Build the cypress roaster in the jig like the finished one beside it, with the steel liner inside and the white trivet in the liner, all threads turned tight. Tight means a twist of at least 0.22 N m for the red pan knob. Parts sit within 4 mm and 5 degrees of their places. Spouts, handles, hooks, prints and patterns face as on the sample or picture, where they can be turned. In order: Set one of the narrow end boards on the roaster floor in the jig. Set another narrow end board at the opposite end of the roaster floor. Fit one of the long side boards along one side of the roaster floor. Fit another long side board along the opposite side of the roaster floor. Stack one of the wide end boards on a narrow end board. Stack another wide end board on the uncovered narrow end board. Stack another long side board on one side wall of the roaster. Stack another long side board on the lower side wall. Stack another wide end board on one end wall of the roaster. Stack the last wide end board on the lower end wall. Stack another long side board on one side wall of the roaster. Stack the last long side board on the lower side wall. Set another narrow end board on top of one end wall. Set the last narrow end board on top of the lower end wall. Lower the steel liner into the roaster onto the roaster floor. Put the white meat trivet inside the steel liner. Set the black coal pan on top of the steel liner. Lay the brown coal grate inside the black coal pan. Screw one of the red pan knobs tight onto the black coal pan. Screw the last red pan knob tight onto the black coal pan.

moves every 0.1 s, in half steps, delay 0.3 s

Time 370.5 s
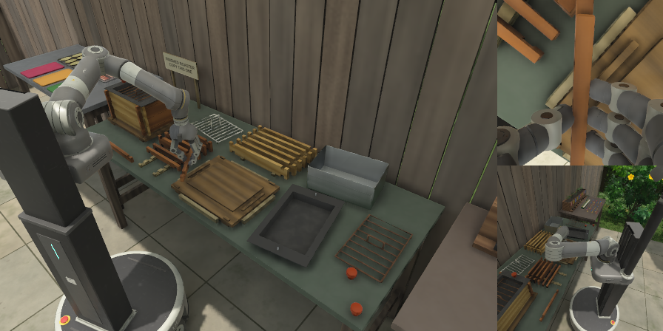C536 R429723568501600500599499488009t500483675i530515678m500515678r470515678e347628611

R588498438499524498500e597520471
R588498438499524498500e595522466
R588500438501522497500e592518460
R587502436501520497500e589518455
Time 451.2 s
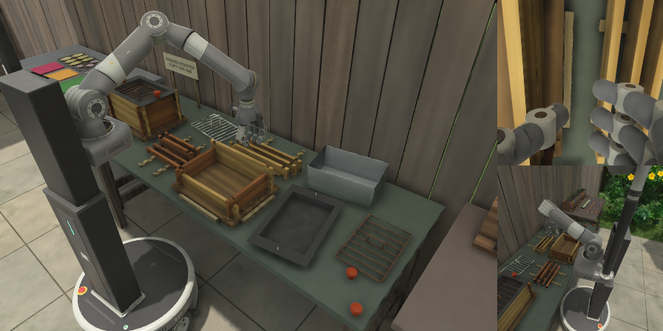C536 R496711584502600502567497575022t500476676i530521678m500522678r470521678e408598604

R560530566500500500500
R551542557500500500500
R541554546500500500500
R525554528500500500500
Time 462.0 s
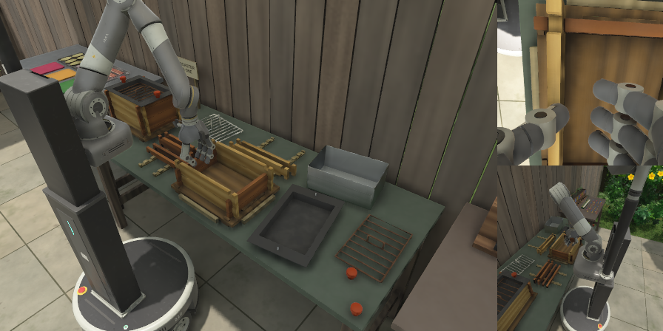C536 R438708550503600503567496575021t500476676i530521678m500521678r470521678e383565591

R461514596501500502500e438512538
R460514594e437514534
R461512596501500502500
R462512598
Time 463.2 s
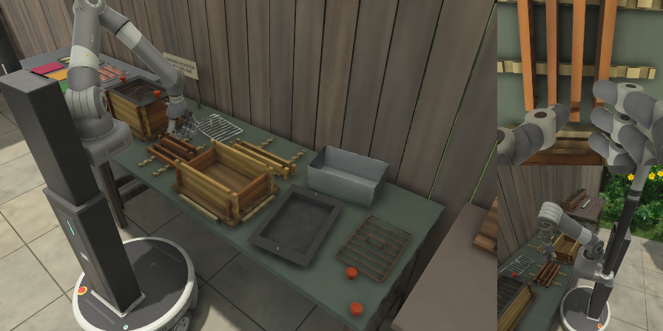C536 R412717614501600500567500574021t500476676i530521678m500521678r470521678e342578614

R490540525
R499524507
hold
hold
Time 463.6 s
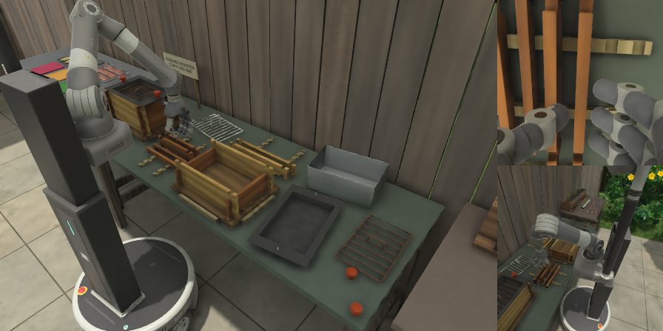C536 R406726628500600499567501574022t500477676i530521678m500521678r470521678e338587620

hold
R499514498
R499530498
R500534500
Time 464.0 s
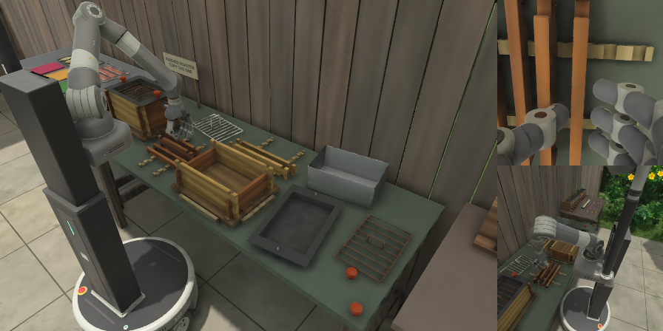C536 R406728628500600500567500574021t500476676i530521678m500521678r470521678e339588621

R500530500
R499518498
hold
R500500500
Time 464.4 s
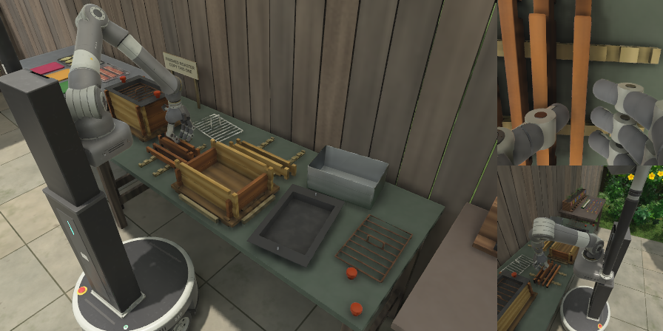C536 R406734628500600500567500574021t500477676i530521678m500521678r470521678e341592623

R500500500
Rt500504500i500496500m500495500r500495500
Rt500505500i500495500r500494500
Rt500505500i500495500m500494500r500494500
Rt500505500i500495500m500494500r500494500
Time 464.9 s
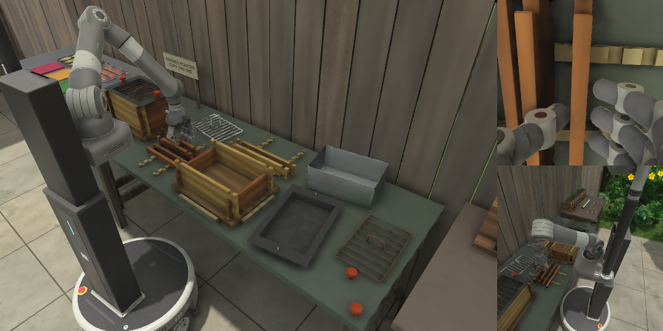C536 R406736628500600500567500574021t500477676i530521678m500521678r470521678e341592624

Rt500499500i500495500m500498500r500499500
Rt500506498i500498499m500497498r500496498
Rt500517493i500493497m500492496r500491496
Rt500527487i500489495m500487494r500486494
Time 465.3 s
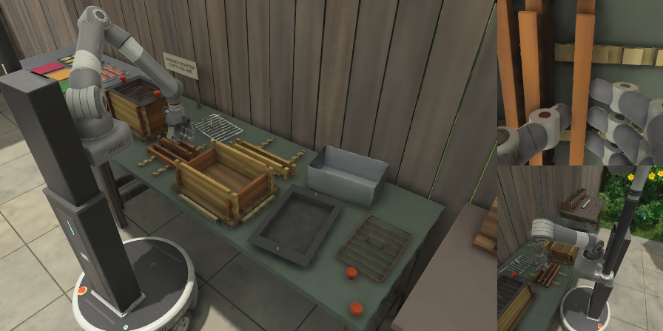C536 R406736628500600500567500574012t500480676i530516678m500516679r470515679e341592624

Rt500528485i500487494m500485494r500485493
Rt500527486i500486494r500484493
hold
hold
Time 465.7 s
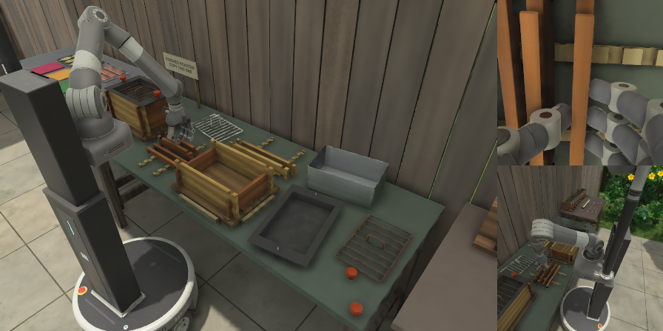C536 R406736628500600500567500574010t500482675i530515678m500515678r470515678e341592624

R500480500
R500458500e483476484
R501438497500504500500e476464474
R505424493500510500500e478454466
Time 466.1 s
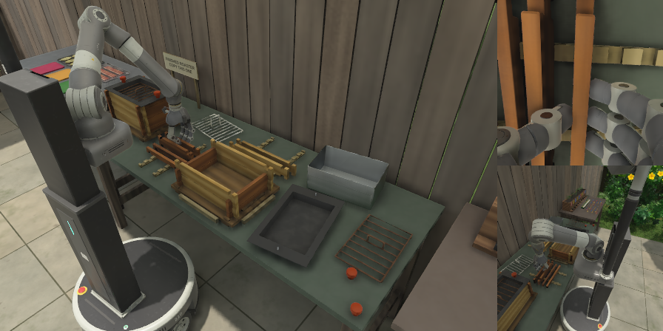C536 R406733628500600500567500574009t500482675i530515678m500515678r470515678e341591623

R514412484500514500500e483448462
R523408470500518500500e488448459
R532418461500524500500
R541434452498528501500
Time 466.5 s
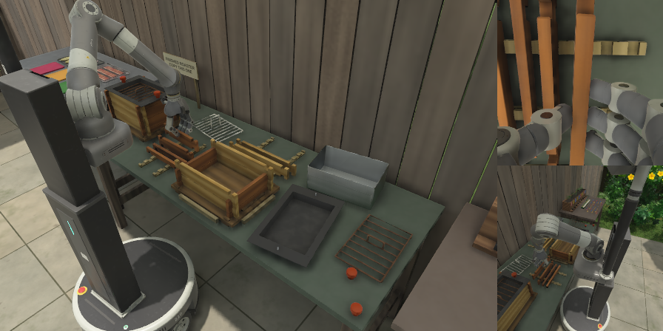C536 R408718626500600501572499570009t500482675i530515678m500515678r470515678e336581616

R549448442498532501500
R554460435500536500500e526490494
R560470427499536498500
R564478423499534498500
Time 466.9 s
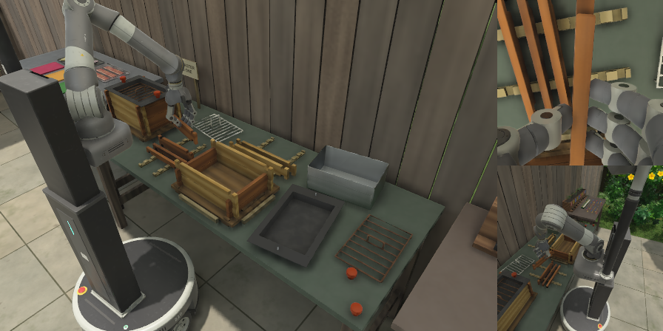C536 R416703616500600500585499553009t500482675i530515678m500515678r470515678e338573609

R566486422500532500500
R567490419500532500500e564510511
R567492419499532498500
R565490420499532498500
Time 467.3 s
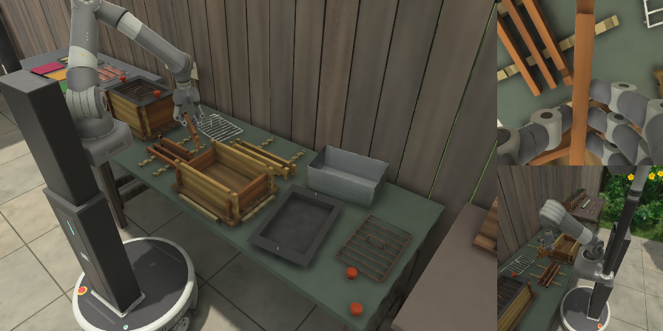C536 R430698599501600501596499529009t500482675i530515678m500515678r470515678e349572609

R564490418499532498500
R567492419499532498500
R567492419499530498500e578522499
R565490420499530498500
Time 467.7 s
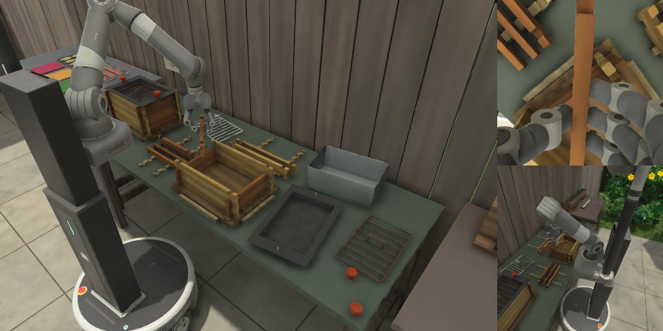C536 R444696581502600501600498505009t500482675i530515678m500515678r470515678e364574610

R565490420499530498500
R565490420499528498500
R567492419499528498500e579528478
R567492419499528498500e578530477
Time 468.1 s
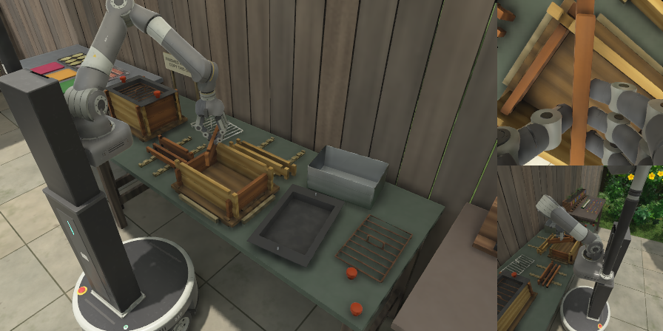C536 R461694561502600500598498479009t500482675i530515678m500515678r470515678e382579608

R567492419499526498500e578528468
R567492419499524498500e576526460
R564498418499524498500e575532458
R563504421499526498500e573538459
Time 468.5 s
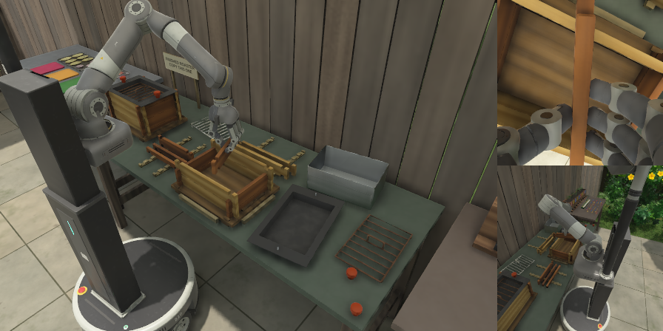C536 R474693546502600499592498461009t500482675i530515678m500515678r470515678e400585601

R557516431499530498500e566544462
R547524443499530498500e556546469
R530530462499524498500
R517530480501514497500
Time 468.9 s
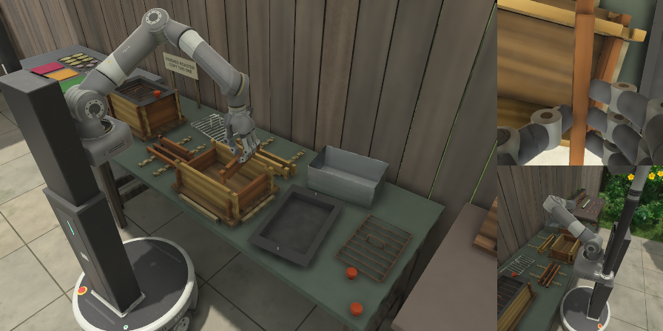C536 R489695527501600498580498441009t500482675i530515678m500515678r470515678e416593592

R505520493499506498500
hold
R498498501499500498500
hold
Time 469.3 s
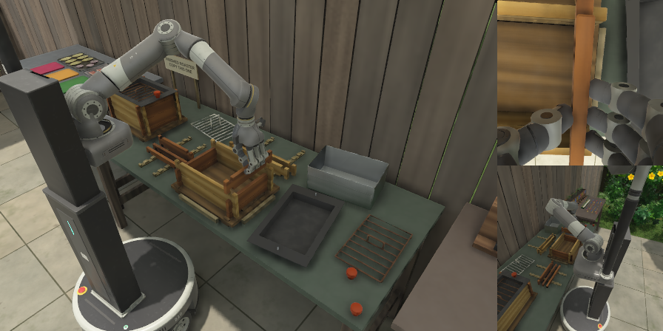C536 R492700522502600498574497433009t500482675i530515678m500515678r470515678e423600588

R500500500
R501504502499500498500
R499508503498500496500
R498510501
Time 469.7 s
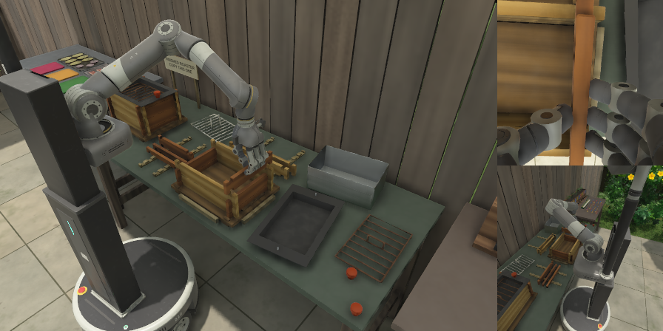C536 R492700523502600498574497433009t500482675i530515678m500515678r470515678e423600589

R499510498
R499510498
R500510500
R500510500
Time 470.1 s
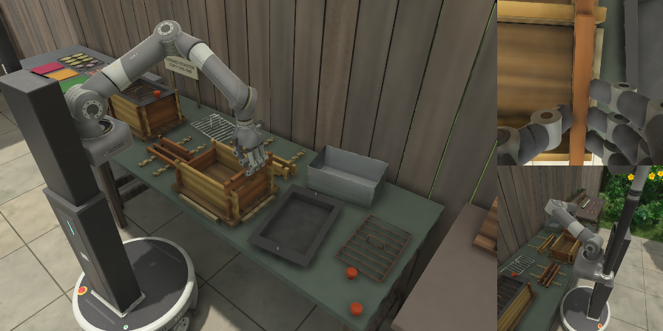C536 R492702523504600497574495433009t500482675i530515678m500515678r470515678e423601590

R500510500
R500510500
R498510501
R498510501
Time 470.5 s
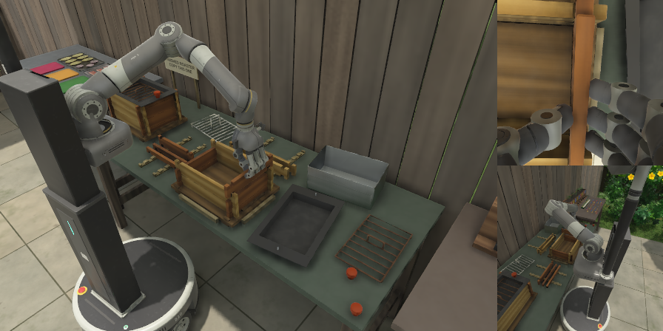C536 R492705523504600497574495433009t500482675i530515678m500515678r470515678e423602590

R500510500
R500510500
R500508500
R500504500
